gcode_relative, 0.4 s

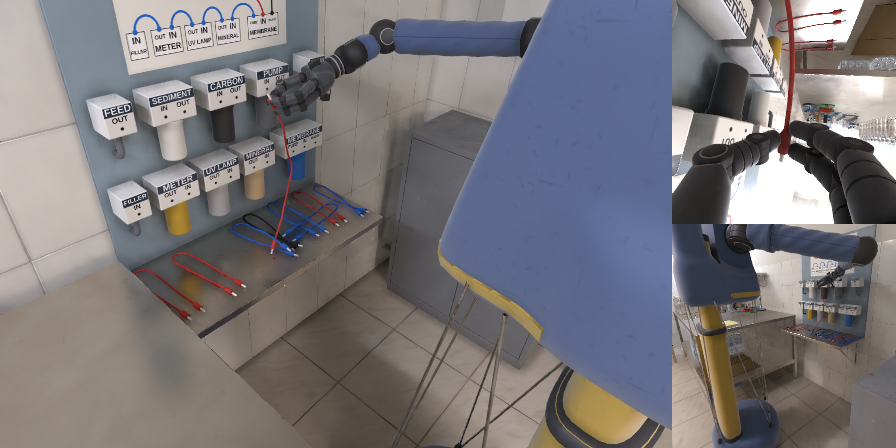R 821 -22 1214, 18 91 -38, -98 15 -8, 8, tips 0 -15 176, 15 15 178, -15 16 178. Base. Camera -124 678 1644, 58 -58 -57, -69 -73 4

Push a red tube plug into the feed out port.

G91 G1 X0.0 Y0.0 Z0.0 A0.0 B0.0 C0.0 S0.0
